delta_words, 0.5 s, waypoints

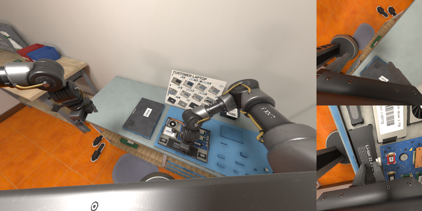R 159 706 223, -1 100 0, 38 0 93, 24. L -361 492 297, 0 100 0, -5 0 100, 110. Base. Camera 1582, 0 78 62, 100 0 0

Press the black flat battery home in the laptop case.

R down 13 away 1 tipaway 0 L left 1 tipaway 0 B500500500
